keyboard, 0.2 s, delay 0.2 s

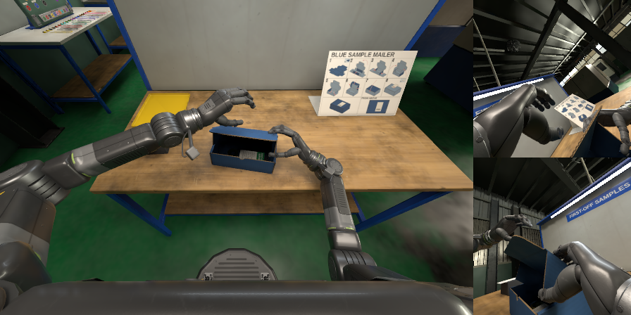R 131 450 412, -97 19 13, -6 -74 67, 67, tips 16 7 125, 21 88 126, 4 89 125, -13 89 122, -27 87 109. L 25 311 405, 74 53 42, -49 85 -21, 47, tips 15 -16 125, 21 -78 125, 4 -78 125, -12 -79 122, -28 -80 109. Base. Head 0 52. Camera 1426, 0 79 61, 100 0 0

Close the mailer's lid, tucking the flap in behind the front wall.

R> x15 L> a1 f16 s10 x1
